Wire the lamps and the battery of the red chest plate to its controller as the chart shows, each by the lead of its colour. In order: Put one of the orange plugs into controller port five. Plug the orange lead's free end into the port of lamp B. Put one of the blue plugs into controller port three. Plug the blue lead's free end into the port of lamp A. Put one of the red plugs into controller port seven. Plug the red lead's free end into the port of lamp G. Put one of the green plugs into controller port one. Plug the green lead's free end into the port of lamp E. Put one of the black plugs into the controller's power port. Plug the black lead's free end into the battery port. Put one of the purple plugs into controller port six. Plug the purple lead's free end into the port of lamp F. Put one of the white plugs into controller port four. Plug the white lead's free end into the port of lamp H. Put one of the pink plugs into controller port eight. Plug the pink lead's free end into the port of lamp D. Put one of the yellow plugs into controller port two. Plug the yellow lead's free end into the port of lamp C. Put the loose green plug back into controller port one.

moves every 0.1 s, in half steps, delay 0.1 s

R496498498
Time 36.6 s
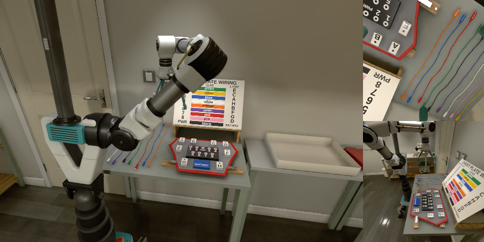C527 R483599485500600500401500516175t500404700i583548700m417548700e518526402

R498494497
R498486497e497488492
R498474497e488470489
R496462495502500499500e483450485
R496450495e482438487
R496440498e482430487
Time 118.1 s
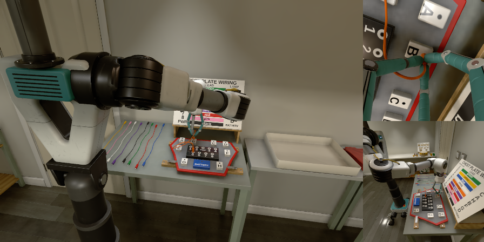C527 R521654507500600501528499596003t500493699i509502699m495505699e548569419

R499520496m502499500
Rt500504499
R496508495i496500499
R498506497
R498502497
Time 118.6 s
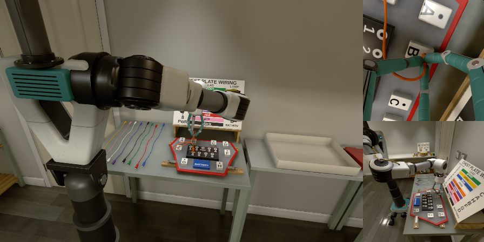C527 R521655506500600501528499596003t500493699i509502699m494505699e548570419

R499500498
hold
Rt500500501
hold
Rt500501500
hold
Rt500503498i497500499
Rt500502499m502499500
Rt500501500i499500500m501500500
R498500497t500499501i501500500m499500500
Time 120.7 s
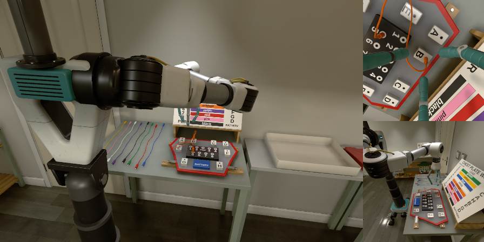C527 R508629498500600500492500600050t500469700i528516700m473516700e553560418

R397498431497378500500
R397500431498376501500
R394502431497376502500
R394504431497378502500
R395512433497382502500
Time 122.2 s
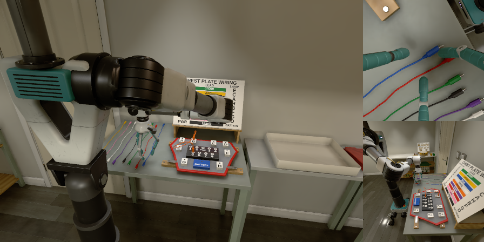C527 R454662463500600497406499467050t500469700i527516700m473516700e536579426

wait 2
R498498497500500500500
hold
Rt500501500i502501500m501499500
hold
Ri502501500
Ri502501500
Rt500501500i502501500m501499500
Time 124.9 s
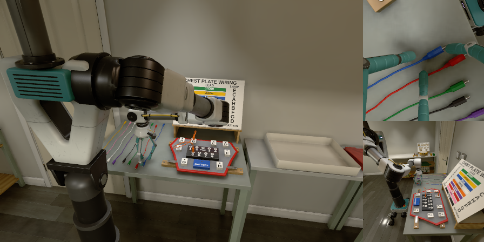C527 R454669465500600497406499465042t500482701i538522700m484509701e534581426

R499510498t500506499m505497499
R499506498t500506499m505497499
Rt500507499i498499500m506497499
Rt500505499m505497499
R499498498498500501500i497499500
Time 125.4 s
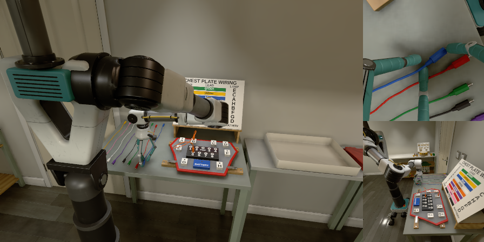C527 R454671466500600497406499465029t500492700i539522700m492505700e534582426

R498496501491500502500
R498494504480500503500
R499490508470500504500i500500499
R499486511461500506500i502500500
R500482513455500508500i502501500
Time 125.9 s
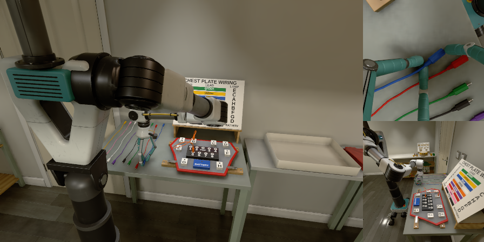C527 R454670466498599486406493466025t500493699i537522699m494504699e531580429

R500478513451500509500
R499478511451500509500
R497478510453500509500
R497484505467500506500
hold
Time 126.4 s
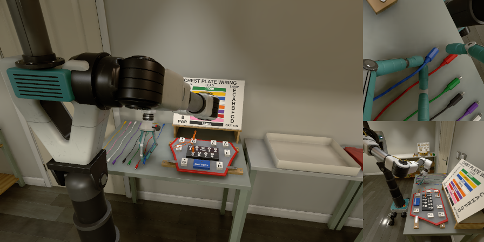C527 R454666466493589455407477470026t500493699i538522699m494504699e523579437

hold
hold
hold
hold
hold
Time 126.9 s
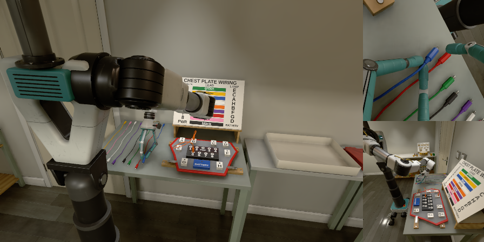C527 R454665466492587451407475472026t500493699i538522699m494504699e522579438

Ri495497501
Ri497498502
Ri497498502
Ri497498501
Ri495497500
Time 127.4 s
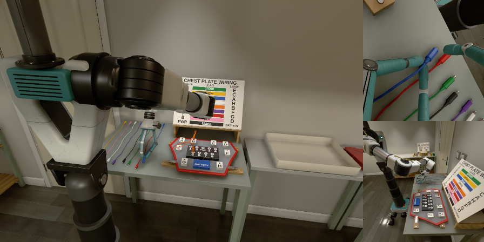C527 R454665466492587451407475472024t500493699i535520701m494504699e522579438

Ri495497500
Ri495497500
Ri495497500
Ri495497500
Ri495497500
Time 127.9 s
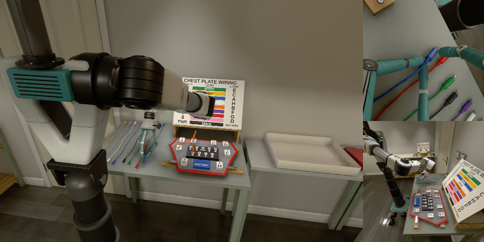C527 R454665466492587451407475472018t500493699i527516701m494504699e522579438

Ri495497500
Ri495497500
Ri495497500
Ri495497500
Ri495497500
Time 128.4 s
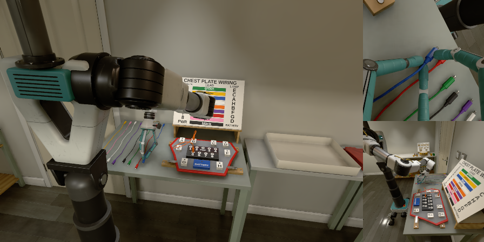C527 R454665466492587451407475472012t500493699i519511701m494504699e522579438

Ri494497499
Ri494497499
Ri494497499
Ri495497499
Ri495497499
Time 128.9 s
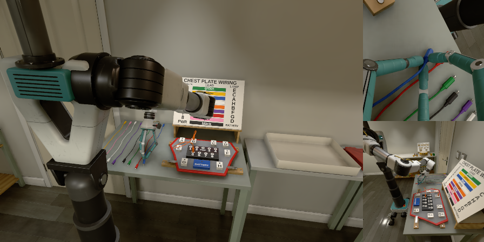C527 R454665466492587451407475472005t500493699i511507700m494504699e522579438

Rt500501500i495496499
Ri495496499m502499500
Rt500502500i495496499m503499500
Rt500503500i494496498m504500500
R499496498t500504499
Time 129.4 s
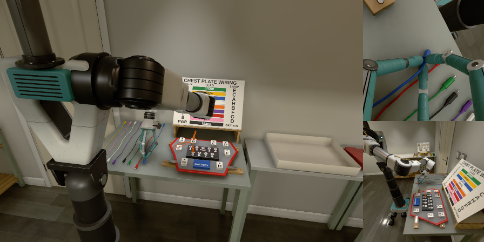C527 R454665466492587451407475472004t500493700i509505701m494503700e522579438

R499488498m505501499e505488503
R499474498t500504498i493496497m505500498
R501450494t500503498m504500498
R504428486t500502498
R508402475t500501499m503499498
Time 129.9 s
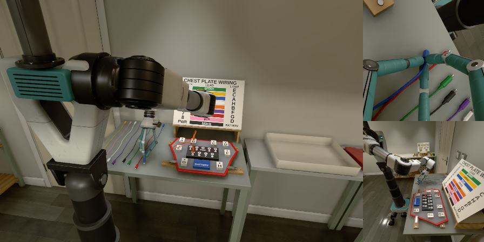C527 R454661466492587451407475472003t500494699i509505700m494504700e524575438

R513382469
R517370461
R519362459
R519362457e551436487
R519360459e548426490
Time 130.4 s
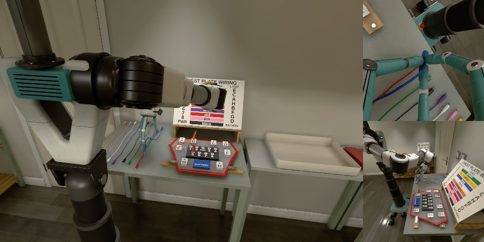C527 R458638460492587452407475471003t500493699i508504700m494504699e534565435

R522364460e548410490
R527370463500496500500e547410485
R548390477507488505500e552424472
R573418495515478509500e561442454
R605454519524466514500
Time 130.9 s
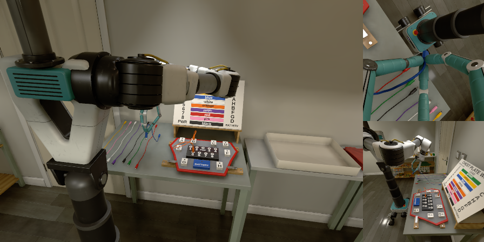C527 R464613454492588453409475468003t500493699i508504700m494504699e544549431

R627484537528456516500
R641508549529448518500
R648522554529446518500
R649530555528444516500
R650534554528442516500e547500421
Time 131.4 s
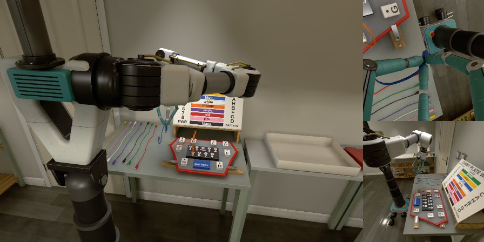C527 R490612463493595468427473438003t500493699i508504700m494504699e557548416

R649536555528440513500e541498426
R652536556527440512500e536496430
R649536555527440509500
R648538554527442509500
R640546550523446507500
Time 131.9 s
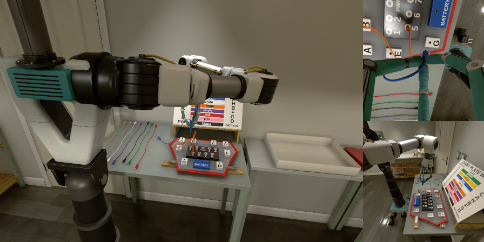C527 R520620475493598483460481410003t500493699i508504700m494504699e564548403

R625556544521452507500
R594574535512466506500
R563590524505478506500
R534596514499490506500
R516590508497496505500
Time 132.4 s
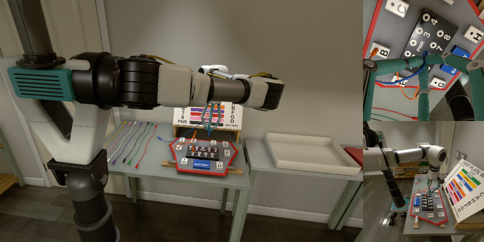C527 R541634484491599490485488402003t500493699i508504700m494504699e564552401

R507570502
R502550499498500501500
R499528498
hold
hold
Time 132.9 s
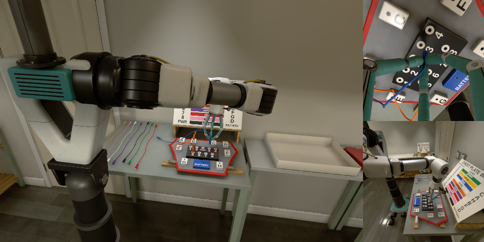C527 R542646484488599488487486402003t500493699i508504700m494504699e562556403

hold
hold
hold
hold
hold
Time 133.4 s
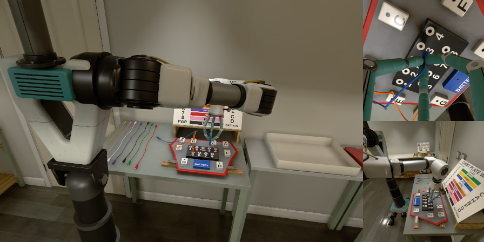C527 R542647484489599488486486402003t500493699i508504700m494504699e562556403

R497494500
hold
hold
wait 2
R498502497506500501500
R498506497510500500500
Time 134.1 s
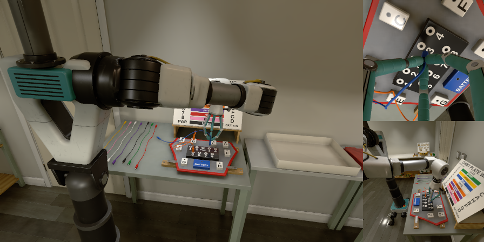C527 R542646485488599488487487402003t500493699i508504700m494504699e562556403

R498512494517500499500
R498514491520502497500
R495516491519502498500
R494516492514502499500
R492516496509500498500
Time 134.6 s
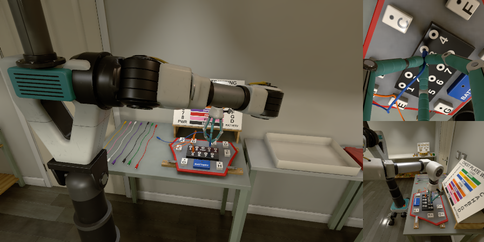C527 R542650484490599500486498401003t500493699i508504700m494504699e565556396

R492514496503500498500
R492512499501500492500
R490510497497500487500
R493508498498500484500
R494506499499500486500
